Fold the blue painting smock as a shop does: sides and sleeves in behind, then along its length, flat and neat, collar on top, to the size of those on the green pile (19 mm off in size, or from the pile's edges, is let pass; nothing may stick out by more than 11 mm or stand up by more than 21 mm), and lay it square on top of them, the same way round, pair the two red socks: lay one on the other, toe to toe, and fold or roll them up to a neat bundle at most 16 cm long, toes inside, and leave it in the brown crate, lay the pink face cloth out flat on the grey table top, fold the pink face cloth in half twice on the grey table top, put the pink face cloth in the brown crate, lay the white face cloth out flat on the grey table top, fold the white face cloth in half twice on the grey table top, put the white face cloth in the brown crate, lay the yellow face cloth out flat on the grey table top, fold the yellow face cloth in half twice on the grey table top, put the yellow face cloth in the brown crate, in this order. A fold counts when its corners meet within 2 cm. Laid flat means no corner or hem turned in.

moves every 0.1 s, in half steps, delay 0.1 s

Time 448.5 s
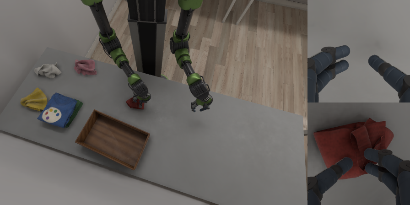C570 R471748341459591508411458518016t500483645i512516646m488516646e432684413 L573726317495598483599503488026t500522646i512479647m488479647e539683412

R481500505
R481498505
R479498504
R479498506
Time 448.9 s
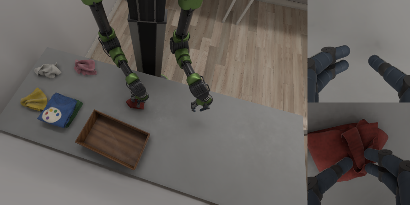C570 R468748342459591508411458518016t500483645i512516646m488516646e431684414 L573726317495598483599503488026t500522646i512479647m488479647e539683412

R479500506
R481500507
R481498507
R481498507
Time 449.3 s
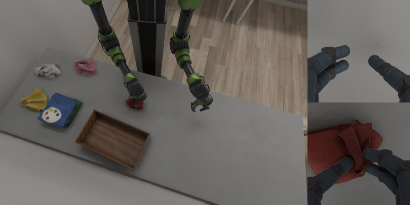C570 R464748342459591508411458518016t500483645i512516646m488516646e430684416 L573726317495598483599503488026t500522646i512479647m488479647e539683412

R479498506
R479500504
R481500505
R481500505
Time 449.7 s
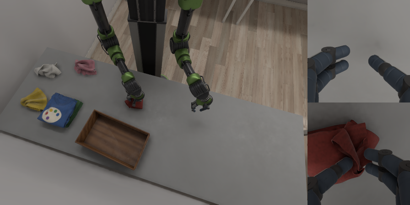C570 R461748343459591508411458518016t500483645i512516646m488516646e429683419 L573726317495598483599503488026t500522646i512479647m488479647e539683412

R481498507
R481498507
R481496507
R483488505
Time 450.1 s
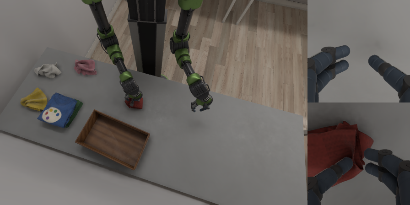C570 R457748344459591508411458518016t500483645i512516646m488516646e428683421 L573726317495598483599503488026t500522646i512479647m488479647e539683412

R487476504
R491466505
R493466505
R495476503
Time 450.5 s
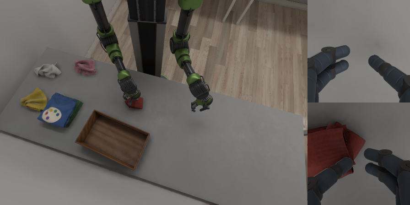C570 R455744344459591508411458518016t500483645i512516646m488516646e428683422 L573726317495598483599503488026t500522646i512479647m488479647e539683412

hold
hold
hold
R510492502495508491500t500497500i500503500m500503500
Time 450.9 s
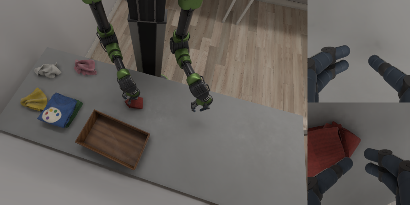C570 R454742345459591508411458518016t500483645i512516646m488516646e428683423 L573726317495598483599503488026t500522646i512479647m488479647e539683412

R520484501493518483500t500488500i500512500m500512500
R526478500490524476500t500480500i500520500m500520500
R526478500488526476500t500475500i500526500m500526500
R526478500488526474500t500473500i500528500m500528500
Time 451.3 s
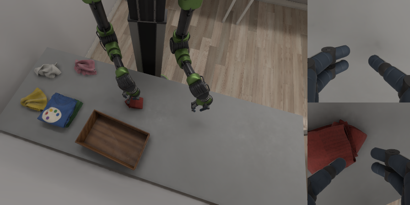C570 R458739344469595508410468529042t500469645i512529647m488529647e427683425 L573726317495598483599503488026t500522646i512479647m488479647e539683412

R528478501488524474500t500472500i500529500m500528500
R529478499488524474500t500473500i500524500m500524500
R528480501488524474500t500479500i500520500m500521500
R528480503488526474500i500512500m500513500
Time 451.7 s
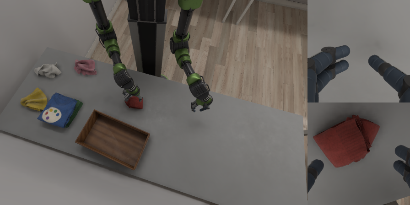C570 R464735344486599505412486545107t500436646i512561647m488561647e425682429 L573726317495598483599503488026t500522646i512479647m488479647e539683412

R526480502488524476500t500492499i500510499m500510499
R518486501493516485500
R508492501495508491500t500497500
hold
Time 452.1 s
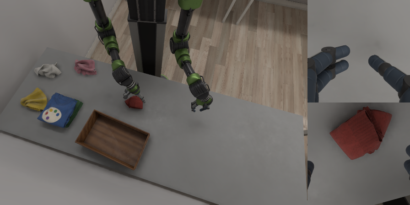C570 R468732344499600500417499556126t500426645i512573647m488573646e424681434 L573726317495598483599503488026t500522646i512479647m488479647e539683412

Ri500501500m500501500
hold
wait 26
R498536502
R495572503
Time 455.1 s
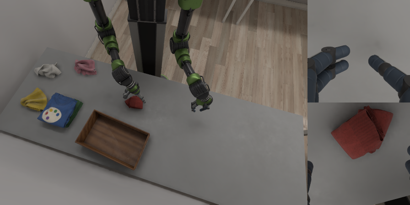C570 R468732344500600500418501557126t500425646i512574646m488574646e423681435 L573726317495598483599503488026t500522646i512479647m488479647e539683412

R493598503
R493598503
R496584501
R498566502
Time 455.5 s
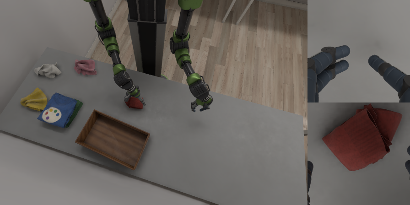C570 R467747344500600500418500557126t500425646i512574646m488574646e424681435 L573726317495598483599503488026t500522646i512479647m488479647e539683412

R500552502
R499544504
R499530504
hold
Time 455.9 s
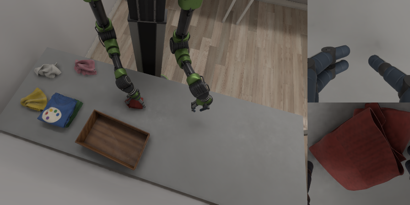C570 R467758344500600500418500557126t500425646i512574646m488574646e424682433 L573726317495598483599503488026t500522646i512479647m488479647e539683412

hold
hold
Rt500504500i500495500m500495500
Rt500512500i500488500m500487500
Ri500488500
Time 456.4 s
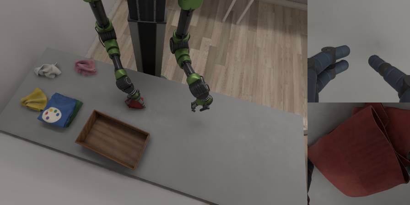C570 R467760344500600500418501557126t500427646i512571647m488571647e424682433 L573726317495598483599503488026t500522646i512479647m488479647e539683412

Rt500510500i500489500m500489500
Rt500510500i500489500m500488500
Rt500511500i500488500m500488500
Rt500510500i500488500m500488500
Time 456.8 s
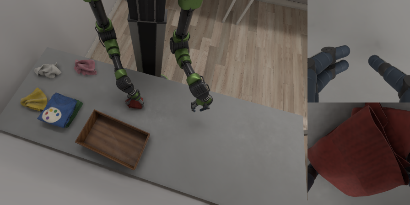C570 R467760344500600500418501557098t500441646i512557647m488556647e424682433 L573726317495598483599503488026t500522646i512479647m488479647e539683412

Rt500510500i500489500m500495500
Rt500509500i500495500m500495500
Rt500503500i500496500m500496500
Rt500504500
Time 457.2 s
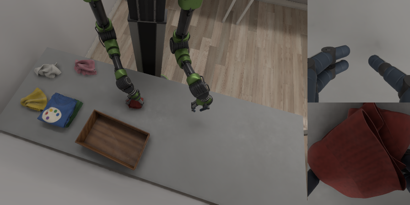C570 R467760344500600500418501557078t500452646i512546647m488547647e424682433 L573726317495598483599503488026t500522646i512479647m488479647e539683412

Rt500504500i500495500m500496500
Rt500515498i500488499m500490499
Rt500523496i500481498m500483498
Rt500518497i500484498
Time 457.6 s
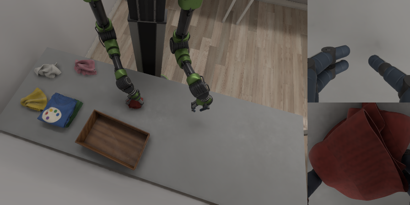C570 R467760344500600500418501557063t500460645i512540646m488540646e424682433 L573726317495598483599503488026t500522646i512479647m488479647e539683412

Ri500488499m500489499
Rt500504500i500493500m500493500
Rt500501501m500496501
Ri500498501m500498501
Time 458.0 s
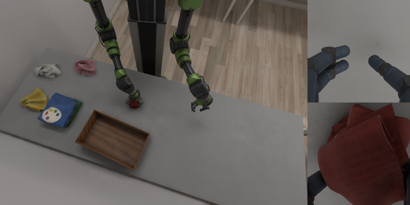C570 R467760344500600500418501557035t500474643i512526645m488527645e424682433 L573726317495598483599503488026t500522646i512479647m488479647e539683412

hold
Rt500499501
hold
hold
hold
Rm500501500
Rt500499500
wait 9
Ri500500501
hold
hold
Ri500499500m500500501
hold
R500494502
R500484502
